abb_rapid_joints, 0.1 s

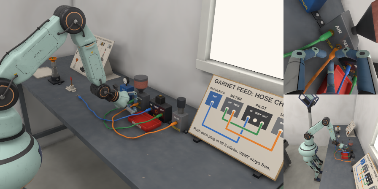R joints -2 40 120 -3 -40 61, 592 36 885, 80 7 -60, 38 -84 40, 26, tips 0 -21 133, 18 10 133, -18 10 133. Torso joints 291. Base. Camera -89 -1036 1533, 51 75 -42, 83 -56 0
MoveAbsJ [-2.4,40.2,120.2,-3.1,-40.3,60.6], vmax, fine, tool0;
g_MoveTo 25.5;
Set_thumb [0.0,-21.0,132.6];
Set_index [17.9,10.1,132.6];
Set_middle [-18.0,10.3,132.6];
Set_torso [290.7];
Set_base [0.0,0.0,0.0];

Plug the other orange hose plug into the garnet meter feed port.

MoveAbsJ [-2.5,40.5,120.2,-2.7,-41.0,60.1], vmax, fine, tool0;
g_MoveTo 16.5;
Set_thumb [0.0,-16.0,132.6];
Set_index [13.9,8.1,132.6];
Set_middle [-14.0,8.2,132.6];
Set_base [0.1,0.0,0.0];
